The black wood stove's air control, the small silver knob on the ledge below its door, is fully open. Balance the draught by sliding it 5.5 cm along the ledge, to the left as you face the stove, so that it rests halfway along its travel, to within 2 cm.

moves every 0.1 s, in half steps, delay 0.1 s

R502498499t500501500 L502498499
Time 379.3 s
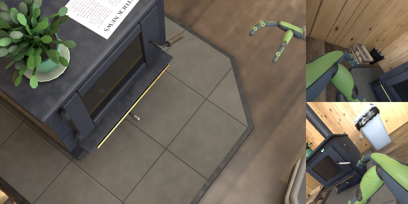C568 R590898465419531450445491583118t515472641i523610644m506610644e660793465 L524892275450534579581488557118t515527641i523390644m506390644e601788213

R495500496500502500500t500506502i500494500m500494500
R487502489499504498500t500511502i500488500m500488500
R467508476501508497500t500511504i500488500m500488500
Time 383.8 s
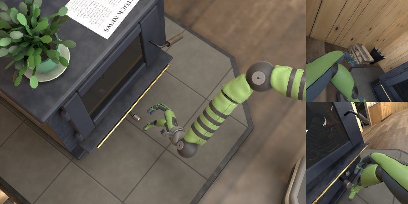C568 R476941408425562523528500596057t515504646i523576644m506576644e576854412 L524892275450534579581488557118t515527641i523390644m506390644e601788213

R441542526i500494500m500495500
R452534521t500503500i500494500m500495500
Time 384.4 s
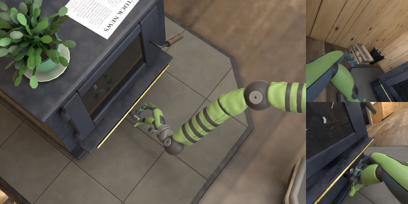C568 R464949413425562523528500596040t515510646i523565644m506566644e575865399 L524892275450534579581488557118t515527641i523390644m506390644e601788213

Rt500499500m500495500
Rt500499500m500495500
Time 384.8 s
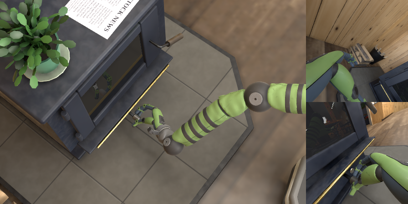C568 R464949413425562523528500596037t515511646i523565644m506561644e575865399 L524892275450534579581488557118t515527641i523390644m506390644e601788213

R497498495m500495500
R491498489i500498499m500499499
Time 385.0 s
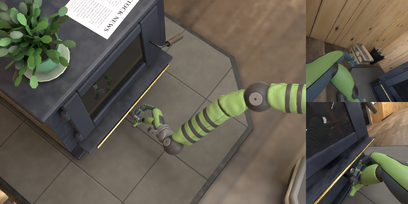C568 R464949414425562523528500596036t515510646i523565644m506557644e575865399 L524892275450534579581488557118t515527641i523390644m506390644e601788213

R484498477t501514502i499490497m500496498
R476498468t501527501i498483494m500493496
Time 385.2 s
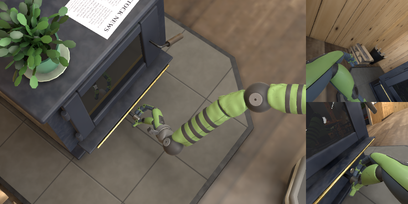C568 R463949413425562523528500596036t515510646i523564644m506557644e574866397 L524892275450534579581488557118t515527641i523390644m506390644e601788213

R473496463t502539499i497477491m500488494
R469496460i497476490
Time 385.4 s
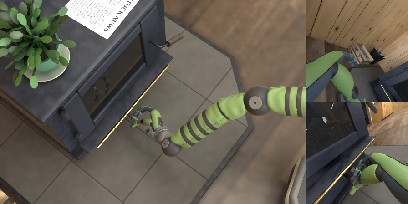C568 R462949411425562522528500596030t515515647i523564644m506557644e574866395 L524892275450534579581488557118t515527641i523390644m506390644e601788213

R469498460i497474490m500486494
R470498462
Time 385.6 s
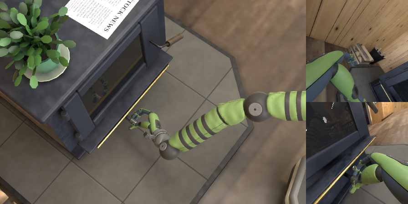C568 R460949408425562523529500596028t515518648i523564644m506557644e574868390 L524892275450534579581488557118t515527641i523390644m506390644e601788213

R474498469e514546391
R482496478e517544396
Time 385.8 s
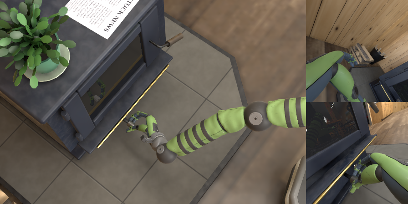C568 R457949404425562523529500596027t515518648i525564644m506557644e574873378 L524892274450534579581488557118t515527641i523390644m506390644e601788213

Re515534424
R497496495
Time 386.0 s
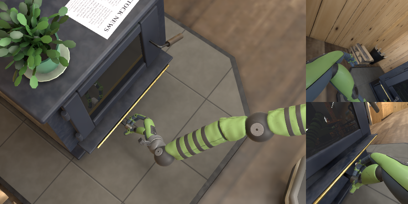C568 R455949402425562523529500596027t515518648i525563644m506557644e576876370 L524892274450534579581488557118t515527641i523390644m506390644e602788213

hold
hold
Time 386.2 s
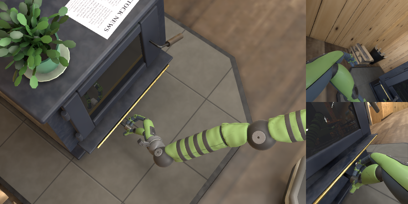C568 R455949402425562523529500596027t515518648i525563644m506557644e576877368 L524892275450534579581488557118t515527641i523390644m506390644e602788213

hold
hold
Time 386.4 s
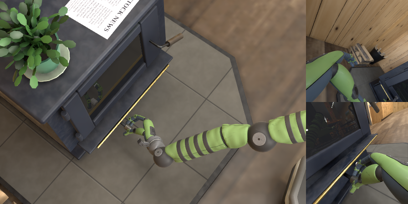C568 R455949402425562523529500596027t515518648i525563644m506557644e576877368 L524892275450534580581488557118t515527641i523390644m506390644e602788213

Rt501524499i496480493m499489495e498496515
R501494497t500508500i498493498m500496498
R502492496t500499500i500501500m500501500
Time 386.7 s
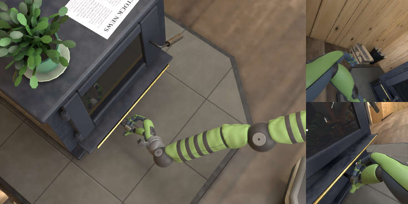C568 R455949402425562523529500596028t515518648i525564644m506557644e576876369 L524892275450534579581488557118t515527641i523390644m506390644e602788213

R507490496t500499500
R514484496t500498500i500501499m500501499e483454577
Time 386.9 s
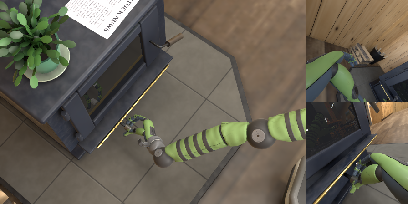C568 R455949402425562523529500596030t515517648i525565645m506559645e575876371 L524892275450534579581488557118t515527641i523390644m506390644e602788213

R524476493t500498500i500501499m500501499
R540466490t500494500i500506500m500506499
